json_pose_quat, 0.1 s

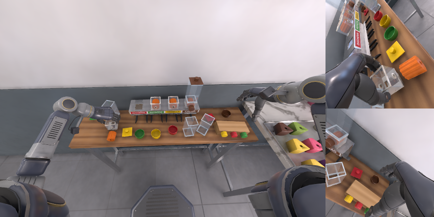R 420 -388 1045, 0 0 -100, 100 0 0, 96, tips 15 -12 123, 21 106 124, 4 106 125, -13 107 122, -28 104 102. L 499 284 865, 26 4 -97, -13 99 0, 54, tips 15 -10 125, 24 -79 125, 6 -79 126, -10 -40 66, -22 -39 60. Base. Camera 110 -4 1419, 65 -3 -76, -4 -100 0
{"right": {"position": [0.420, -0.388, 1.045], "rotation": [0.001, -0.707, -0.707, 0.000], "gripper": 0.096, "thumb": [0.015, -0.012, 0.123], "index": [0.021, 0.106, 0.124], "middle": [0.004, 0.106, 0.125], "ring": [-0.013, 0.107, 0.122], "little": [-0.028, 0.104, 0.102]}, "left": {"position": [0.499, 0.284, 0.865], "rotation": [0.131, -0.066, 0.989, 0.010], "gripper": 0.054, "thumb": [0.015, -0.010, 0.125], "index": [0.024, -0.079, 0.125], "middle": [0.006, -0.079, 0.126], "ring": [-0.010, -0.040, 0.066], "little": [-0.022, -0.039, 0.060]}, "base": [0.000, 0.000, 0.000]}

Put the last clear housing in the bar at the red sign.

{"left": {"position": [0.500, 0.284, 0.864], "gripper": 0.038, "thumb": [0.016, -0.023, 0.124], "index": [0.024, -0.075, 0.125], "middle": [0.006, -0.075, 0.125], "ring": [-0.010, -0.041, 0.064], "little": [-0.021, -0.039, 0.058]}}
